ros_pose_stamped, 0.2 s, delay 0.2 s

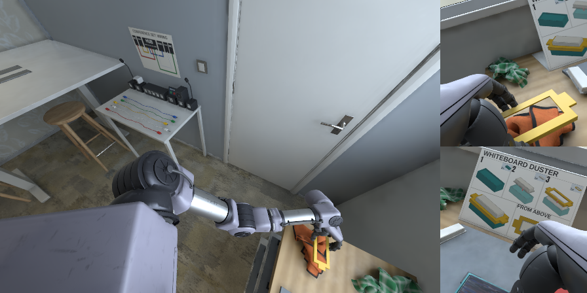R 378 -306 121, 25 26 -93, 81 -59 5, 68, tips 15 5 124, 24 88 126, 5 88 125, -11 40 66, -27 38 60. L 614 75 109, -18 -30 -94, -85 53 0, 52, tips 15 -14 124, 24 -81 125, 5 -81 125, -12 -43 56, -28 -40 50. Base. Camera 170 74 870, 8 61 -79, 99 -13 0
right_pose: {position: {x: 0.3784, y: -0.3056, z: 0.1209}, orientation: {x: -0.873, y: -0.451, z: -0.174, w: 0.061}}
right_gripper: {position: 0.0679}
right_thumb: {thumb_x: 0.0152, thumb_y: 0.0054, thumb_z: 0.1244}
right_index: {index_x: 0.0243, index_y: 0.0882, index_z: 0.1255}
right_middle: {middle_x: 0.0050, middle_y: 0.0884, middle_z: 0.1250}
right_ring: {ring_x: -0.0113, ring_y: 0.0400, ring_z: 0.0665}
right_little: {little_x: -0.0270, little_y: 0.0376, little_z: 0.0600}
left_pose: {position: {x: 0.6142, y: 0.0749, z: 0.1090}, orientation: {x: 0.477, y: -0.860, z: 0.088, w: 0.156}}
left_gripper: {position: 0.0522}
left_thumb: {thumb_x: 0.0148, thumb_y: -0.0135, thumb_z: 0.1242}
left_index: {index_x: 0.0236, index_y: -0.0807, index_z: 0.1254}
left_middle: {middle_x: 0.0050, middle_y: -0.0807, middle_z: 0.1253}
left_ring: {ring_x: -0.0118, ring_y: -0.0429, ring_z: 0.0560}
left_little: {little_x: -0.0278, little_y: -0.0403, little_z: 0.0503}
base: {forward: 0.0000, left: 0.0000, turn_left: 0.000}

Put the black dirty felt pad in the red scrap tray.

right_pose: {position: {x: 0.3752, y: -0.2826, z: 0.0841}, orientation: {x: -0.873, y: -0.452, z: -0.174, w: 0.061}}
right_gripper: {position: 0.0434}
right_thumb: {thumb_x: 0.0153, thumb_y: 0.0191, thumb_z: 0.1245}
right_index: {index_x: 0.0230, index_y: 0.0751, index_z: 0.1256}
right_middle: {middle_x: 0.0050, middle_y: 0.0746, middle_z: 0.1250}
right_ring: {ring_x: -0.0113, ring_y: 0.0400, ring_z: 0.0659}
right_little: {little_x: -0.0269, little_y: 0.0372, little_z: 0.0595}
left_pose: {position: {x: 0.6144, y: 0.0749, z: 0.1091}, orientation: {x: 0.478, y: -0.860, z: 0.088, w: 0.156}}
left_gripper: {position: 0.0376}
left_thumb: {thumb_x: 0.0196, thumb_y: -0.0596, thumb_z: 0.1083}
left_index: {index_x: 0.0216, index_y: -0.0553, index_z: 0.1193}
left_middle: {middle_x: 0.0050, middle_y: -0.0560, middle_z: 0.1180}
left_ring: {ring_x: -0.0117, ring_y: -0.0430, ring_z: 0.0560}
left_little: {little_x: -0.0275, little_y: -0.0399, little_z: 0.0507}
base: {forward: 0.0000, left: -0.0001, turn_left: 0.000}
